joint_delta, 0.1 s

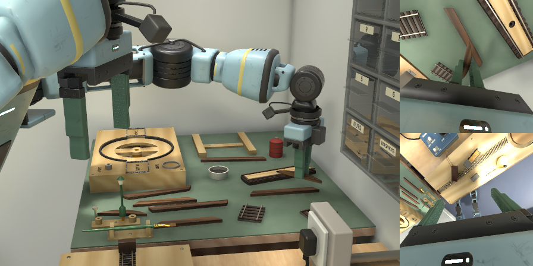R joints 135 25 -67 103 -69 115 -95, 422 -95 1119, 0 0 -100, 0 -100 0, 110. L joints 123 43 -104 47 100 -83 -18, 643 466 863, 0 0 -100, 38 93 0, 16. Torso joints 366. Base. Camera 693 -650 1316, -24 92 -31, 97 25 0

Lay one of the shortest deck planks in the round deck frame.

L511517510525491486414495
